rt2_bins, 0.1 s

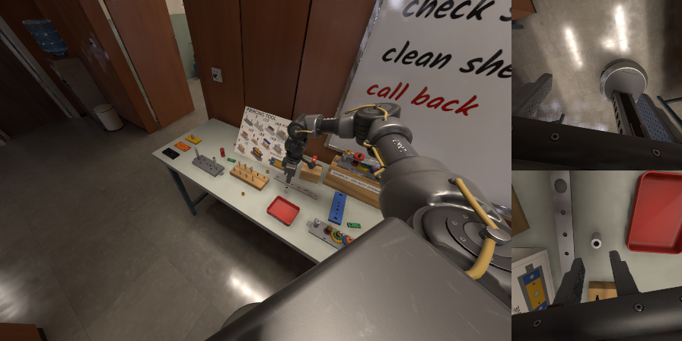R 535 -444 120, 0 0 -100, -67 74 0, 33. L 467 429 470, 0 0 -100, 0 -100 0, 110. Base. Head -28 46. Camera 121 -38 747, 61 -33 -72, -47 -88 0

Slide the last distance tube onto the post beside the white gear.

0 129 128 120 128 128 128 177 128 128 128 128 128 128 0 128 128 128 128 128
